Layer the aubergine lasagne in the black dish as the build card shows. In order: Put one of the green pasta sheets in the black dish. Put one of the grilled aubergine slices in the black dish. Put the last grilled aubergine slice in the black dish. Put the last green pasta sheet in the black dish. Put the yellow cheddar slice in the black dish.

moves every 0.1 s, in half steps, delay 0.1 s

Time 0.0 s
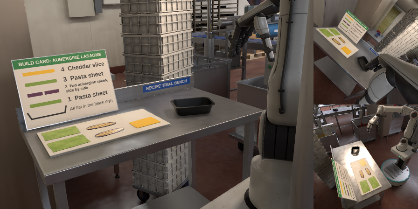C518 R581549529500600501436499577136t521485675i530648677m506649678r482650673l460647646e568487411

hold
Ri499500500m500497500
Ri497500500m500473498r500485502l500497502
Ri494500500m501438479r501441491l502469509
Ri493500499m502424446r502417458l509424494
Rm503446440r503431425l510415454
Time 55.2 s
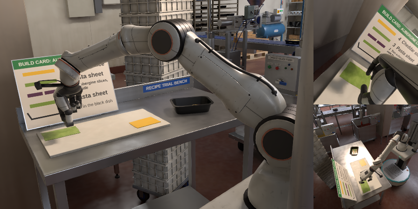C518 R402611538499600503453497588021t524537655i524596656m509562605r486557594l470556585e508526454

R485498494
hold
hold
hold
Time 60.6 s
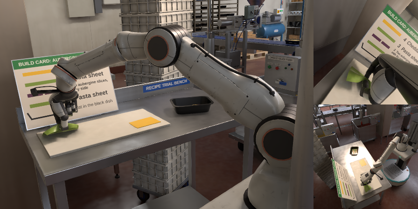C518 R400615538498600504452496588000t525553654i526576655m509563589r485560580l469560572e506529454

R511452505
R515426508
R523414512
R545416523500504500500
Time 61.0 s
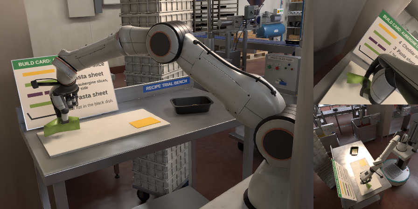C518 R402604540498600504452495588000t525553654i526576655m509563589r485560580l469560572e510524453

R568432537500506500500
R585462547500506500500
R592486551500504500500
R596498552500504500500
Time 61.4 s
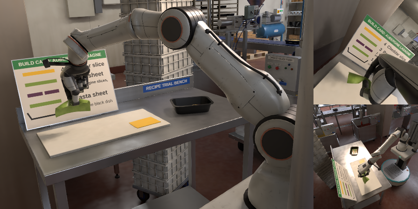C518 R415592547498600505455495589000t525553654i526576655m509563589r485560580l469560572e517517453

R598498554500506500500
R598498554500506500500
R596500552502506500500
R598500552502506500500
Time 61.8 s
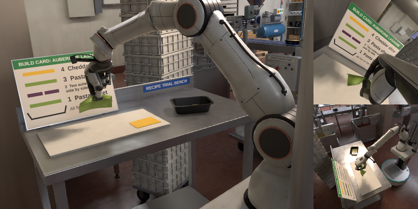C518 R435592558498600505458494591000t525553654i526576655m509563589r485560580l469560572e527510455

R596498552500506500500
R596498554502506500500
R596500552502506500500
R596498552502506500500
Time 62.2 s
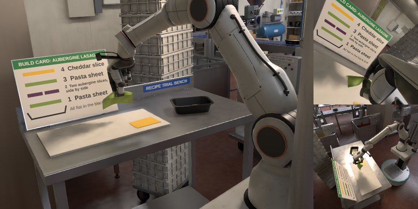C518 R459593572497600507463493592000t525553654i526576655m509563589r485560580l469560572e538506458

R596498552502506500500
R596500552502506500500
R596500552502506500500
R596498552502506500500
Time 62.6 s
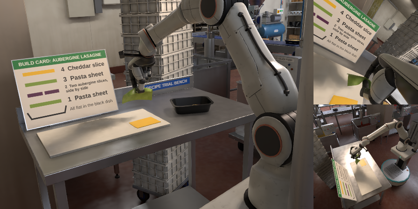C518 R477593582497600508466492594000t525553654i526576655m509563589r485560580l469560572e543505460

R596498552502506500500
R594500550502506500500
R596500552502506500500
R596498552502506500500
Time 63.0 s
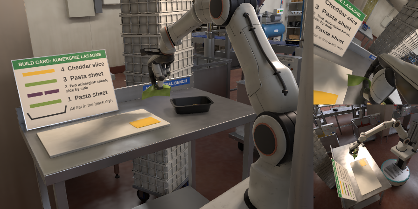C518 R498593594497600509470491595000t524553654i526576655m509563589r485560580l469560572e550506465

R596498552502506500500
R592500551502506500500
R587500547502506500500
R577498540502506500500
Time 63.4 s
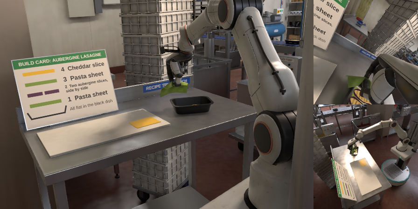C518 R519593606498600509474490596000t524553654i526576655m509563589r485560580l469560572e556510471

R562496534502504500500i501497499
R545498523502504500500
R532498515
R517498506
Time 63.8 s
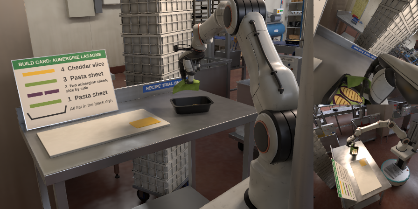C518 R533593614497599510477490597000t524553654i527576656m509563589r485560580l469560572e561514476

hold
hold
R500496496502500500500
hold
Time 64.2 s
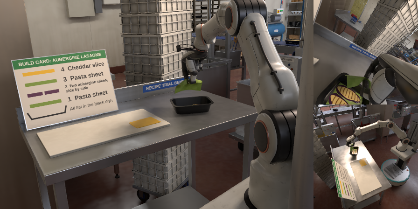C518 R535594615498599510478490597000t525553654i527576656m509563589r485560580l469560572e561514476

hold
R500498498
hold
R498498496
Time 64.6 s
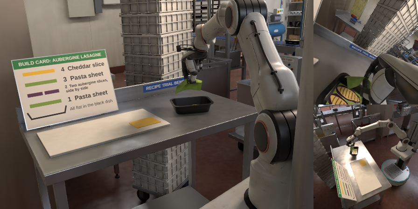C518 R535593615498599511478489597000t525553654i527576656m509563589r485560580l469560572e561514476

R497498494
hold
hold
R500498498
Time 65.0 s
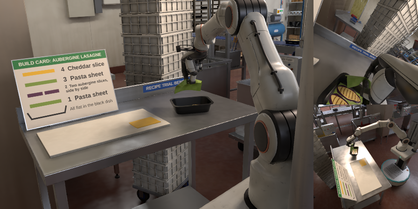C518 R535594615498599511478489597000t525553654i527576656m509563589r485560580l469560572e561514476

hold
hold
hold
hold
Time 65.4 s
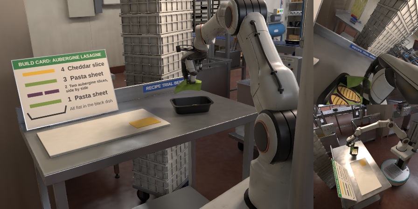C518 R535594615498599511478489597000t525553654i527576656m509563589r485560580l469560572e561514476

hold
hold
hold
hold
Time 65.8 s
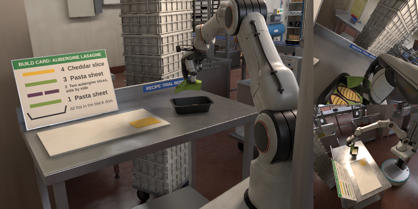C518 R535594615498599511478489597000t525553654i527576656m509563589r485560580l469560572e561514476

hold
hold
hold
R500512496500506500500
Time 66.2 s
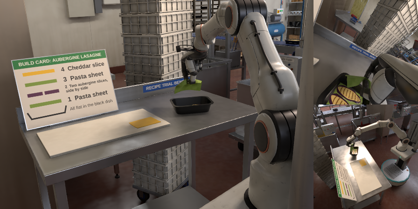C518 R535594615498599511478489597000t525553654i527576656m509563589r485560580l469560572e561514476

R502530496500512500500
R502544496500514500500
R504546496500516500500
R504544496500514500500
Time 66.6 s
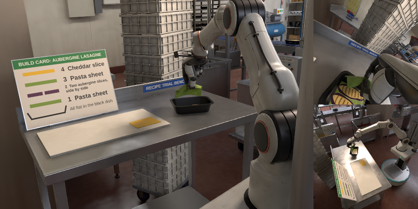C518 R535603614498599510488489599000t524553654i527576656m509563589r485560580l469560572e560515477

R504542496500508500500
R504534498502504498500
R502524496
R501514488498500500500
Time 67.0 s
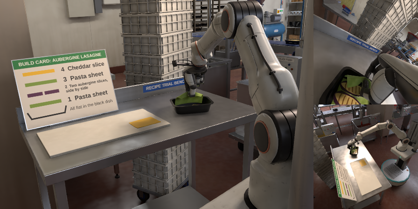C518 R536611614499599511492489599000t524553654i527576656m509563589r485560580l469560572e559516478

R504510477492500499500
R507512469480500498500
R504514465472500497500
R503514472474500497500i500497499
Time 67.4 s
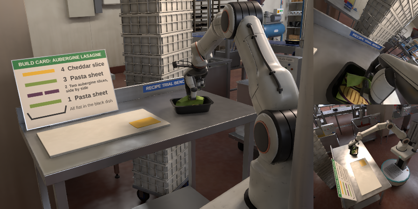C518 R537614608500600498492502600000t524553654i527576656m509563589r485560580l469560572e559518479

R502508478480500498500
R503502486488500499500
hold
hold
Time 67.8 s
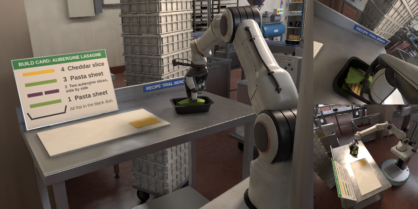C518 R537615604501599488492512599000t524553654i527576656m509563589r485560580l469560572e559520481

hold
R500496498t500503499i500499499m500500501r500500501l501499501
R500494496t500496500i499506500m500499507r500499502l501498505
R500494496t500489501i498515501m500498514r500497509l501497509
R500490498t500487501i498517501m500500509r500497512l501497510
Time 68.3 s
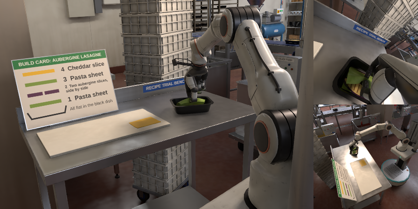C518 R537615604501599488492512599000t524553654i526577655m509563591r486560581l469559574e559520481

R500478498t500490501m500500504
R498466496m500500503r500500505l501499503
R484458484502494502500m500500505
R468456467504488502500l500500501
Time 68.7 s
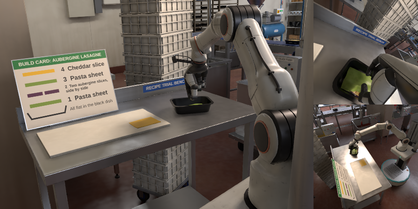C518 R537611604501599488492512599017t524539655i524594656m509562601r486557593l470555584e559519480

R448466447504484502500m500500502
R431482435504482502500
R426494429504482502500
R426494429504480502500
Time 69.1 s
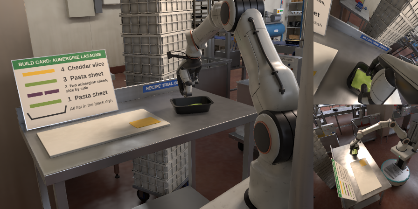C518 R526605595501600492481508598018t524539655i524594657m509562605r486557593l469555585e557510471

R426496429506480503500
R426502429504482504500
R428508429504482504500
R426512429504480504500
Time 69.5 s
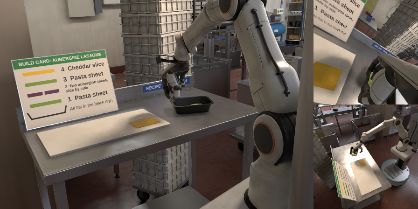C518 R510605580501600497467503594018t524539655i524594657m509562605r486557593l469555585e554502460

R428514431504480504500
R431516435502482504500
R440516442502484504500
R451512453502488504500
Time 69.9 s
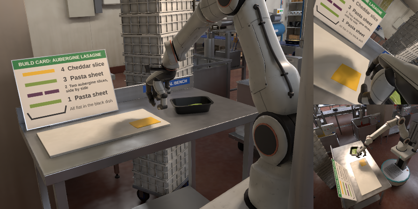C518 R492608564499600502452498588018t524539655i524594657m509562605r486557593l469555585e551498452

R464508464502490504500
R475506474500492502500
R489502487
R497500494
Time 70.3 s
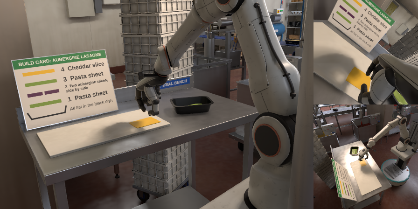C518 R485610557498600504447496584018t524539655i524594657m509562605r486557593l469555585e550498450

hold
hold
hold
hold
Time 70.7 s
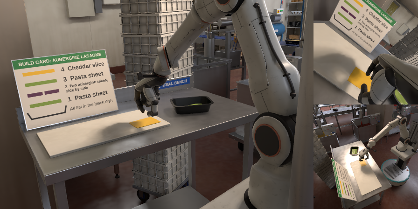C518 R484611557498600503446496584018t524539655i524594657m509562605r486557593l469555585e550498450

R502498500
R502498502
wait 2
R502498498
hold
R502506498
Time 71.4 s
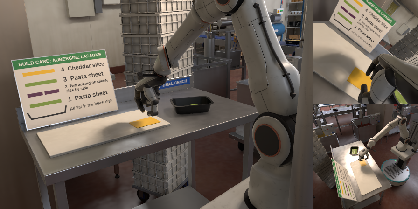C518 R484611557498600503446497584018t524539655i524594657m509562605r486557593l469555585e550498450

R502520500
R502532500
R502538500
R502534500502502500500
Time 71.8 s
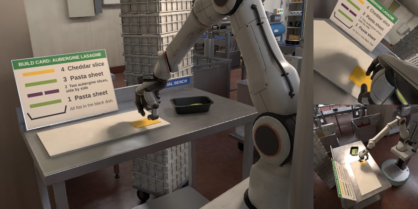C518 R484616557498600502446497584018t524539655i524594657m509562605r486557593l469555585e549499452

R502528500
R502522500
R502516500
R502510500
